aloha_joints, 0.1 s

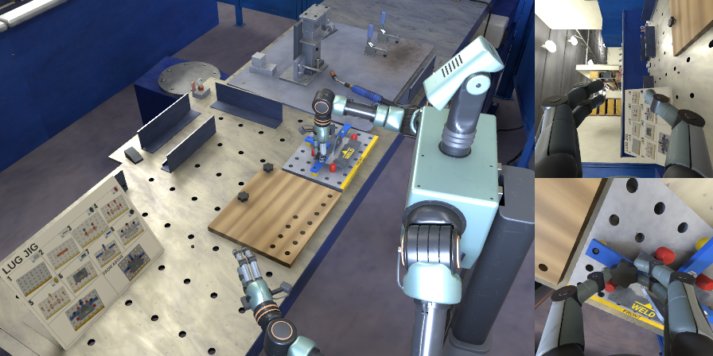R joints 7 49 91 49 -97 69, 446 -493 66, 0 1 -100, 38 -93 0, 30, tips 0 -24 144, 12 22 145, -12 24 146. L joints -15 42 117 125 -32 -85, 501 200 255, 65 -76 2, 5 2 -100, 55, tips 0 37 145, 12 -35 146, -12 -35 146. Torso joints 927. Base. Camera 168 953 1283, 24 -70 -67, -96 -29 -3
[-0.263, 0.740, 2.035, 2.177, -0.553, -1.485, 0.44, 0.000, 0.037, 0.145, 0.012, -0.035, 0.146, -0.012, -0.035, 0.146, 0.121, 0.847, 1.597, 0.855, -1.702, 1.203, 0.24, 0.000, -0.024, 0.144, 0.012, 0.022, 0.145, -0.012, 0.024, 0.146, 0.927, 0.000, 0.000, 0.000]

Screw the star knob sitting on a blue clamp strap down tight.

[-0.267, 0.745, 2.040, 2.177, -0.548, -1.486, 0.44, 0.000, 0.037, 0.145, 0.012, -0.036, 0.146, -0.012, -0.036, 0.146, 0.118, 0.853, 1.597, 0.857, -1.706, 1.464, 0.12, 0.000, 0.000, 0.134, 0.012, 0.004, 0.139, -0.012, 0.003, 0.139, 0.927, 0.000, 0.000, 0.000]
